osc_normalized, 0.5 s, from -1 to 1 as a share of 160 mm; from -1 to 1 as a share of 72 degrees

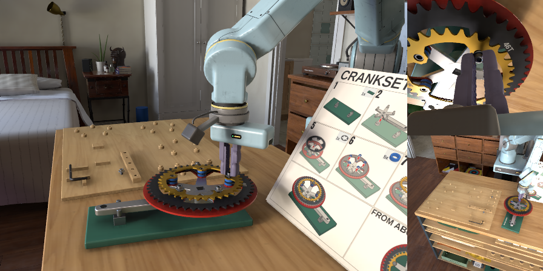R 571 185 920, -1 0 -100, -63 78 0, 8. Base. Camera 822 714 1156, -34 -89 -29, -93 35 1

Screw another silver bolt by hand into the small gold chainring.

[-0.014, -0.007, -0.001, 0.004, 0.001, -0.463, 0.85, 0.000, 0.000, 0.000]
